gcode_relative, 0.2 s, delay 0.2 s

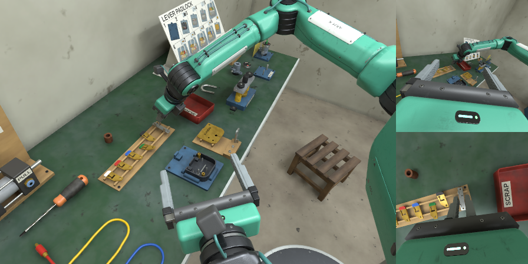R 698 -312 67, 38 -17 -91, -39 -92 1, 16. L 506 69 316, 42 -90 -7, -89 -43 15, 110. Base. Camera 478 344 675, 10 -71 -70, -98 -21 7

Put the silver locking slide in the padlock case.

T1 G91 G1 X0.1 Y0.1 Z-0.6
